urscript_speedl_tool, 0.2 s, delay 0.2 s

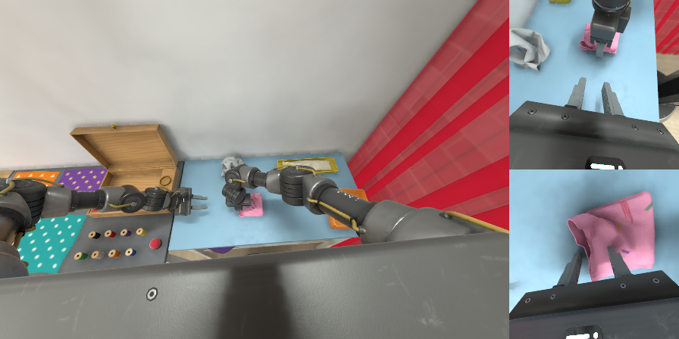R -64 820 313, 8 99 10, 100 -9 2, 48. L -229 733 293, 70 68 20, 8 21 -98, 30. Base. Head -5 57. Camera 838, 0 84 54, 100 0 0

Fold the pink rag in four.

speedl(in_tool([0.000, 0.000, 0.008, 0.00, 0.00, 0.00]), a=5) # right
rq_move(143) # right
speedl(in_tool([0.000, 0.000, 0.000, 0.00, 0.00, 0.00]), a=5) # left
rq_move(185) # left
set_base([0.000, 0.000, 0.00])
set_head([0.00, 0.00])
